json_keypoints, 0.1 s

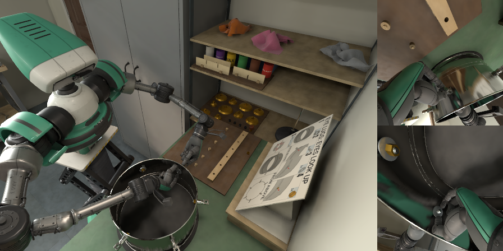R 462 -24 114, 27 96 0, 1 0 -100, 11, tips 18 28 107, 18 64 107, 6 44 67, -10 42 60, -22 40 54. L 477 10 111, -27 -96 3, 2 2 100, 0, tips 15 -33 125, 17 -50 125, 7 -45 63, -10 -43 56, -22 -42 51. Base. Camera 659 -493 833, -23 70 -68, 95 31 0
{"right": {"points": [428.9, -139.3, 113.4, 461.5, -23.8, 129.2, 461.8, -23.9, 98.2], "thumb": [17.7, 28.2, 106.6], "index": [17.9, 64.3, 107.4], "middle": [6.1, 44.0, 66.7], "ring": [-9.8, 41.7, 59.7], "little": [-21.7, 39.9, 54.3]}, "left": {"points": [509.9, 125.4, 107.5, 477.1, 10.3, 120.7, 476.8, 9.8, 100.7], "thumb": [15.4, -33.3, 124.8], "index": [16.8, -50.2, 125.2], "middle": [6.7, -44.7, 63.1], "ring": [-9.7, -43.1, 56.1], "little": [-21.8, -41.5, 50.7]}, "base": [0.0, 0.0, 0.000]}

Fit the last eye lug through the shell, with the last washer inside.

{"right": {"points": [428.8, -137.6, 113.3, 461.2, -22.1, 130.6, 461.5, -22.1, 96.2], "thumb": [17.7, 25.2, 106.6], "index": [17.9, 66.3, 107.4], "middle": [6.1, 44.0, 67.8], "ring": [-9.9, 41.7, 59.7], "little": [-21.4, 39.9, 54.5]}, "left": {"points": [509.8, 125.5, 107.5, 477.0, 10.4, 120.8, 476.7, 9.9, 100.8], "thumb": [16.4, -32.3, 124.8], "index": [16.8, -52.2, 126.2], "middle": [6.7, -44.8, 63.0], "ring": [-9.9, -42.5, 55.9], "little": [-21.1, -40.7, 51.4]}}
